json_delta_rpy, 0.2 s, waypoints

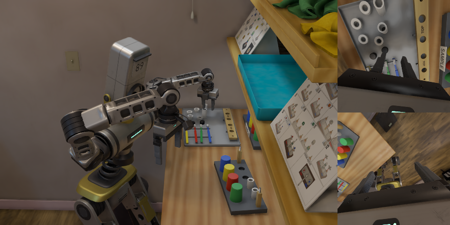R 367 -167 1231, 0 0 -100, 0 -100 0, 110. L 96 706 956, -1 17 -99, 100 9 1, 42. Base. Camera 936 -1092 1932, -47 76 -46, 85 52 -1

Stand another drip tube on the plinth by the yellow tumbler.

{"right": {"position": {"x": 0.0, "y": 0.0, "z": -0.3}}, "left": {"position": {"x": -34.4, "y": 41.5, "z": -4.8}, "rotation": {"roll": 1.4, "pitch": 0.2, "yaw": 2.2}}}
